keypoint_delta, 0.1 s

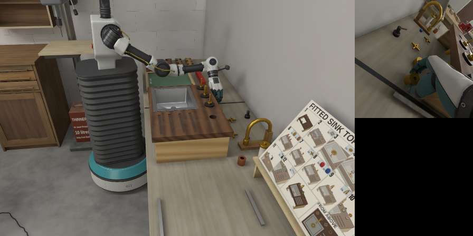R 251 735 1381, 0 100 0, 23 0 -97, 28, tips 15 24 124, 24 68 125, 6 68 125, -10 41 56, -22 41 51. Base. Camera 786, 0 54 84, 100 -1 0

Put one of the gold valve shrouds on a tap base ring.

R490463509498500484508500518t502520494i498488497m500491496r500502499l500500500 B500500500
